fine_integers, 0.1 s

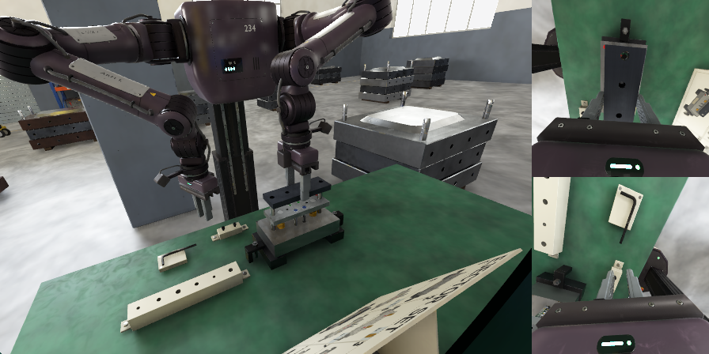R 312 -225 95, 0 0 -100, -91 -42 0, 22. L 442 -3 166, 0 1 -100, 100 0 0, 56. Base. Camera 901 -290 481, -82 36 -45, 44 90 -7
31187,-22531,9512,26475,-16903,30,2165,44233,-290,16634,-22213,-22126,-32,5592,0,0,0

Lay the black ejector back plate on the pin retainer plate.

31153,-22539,9527,26482,-16907,33,2165,44248,-452,16565,-22215,-22124,-46,4590,-1,-2,-2
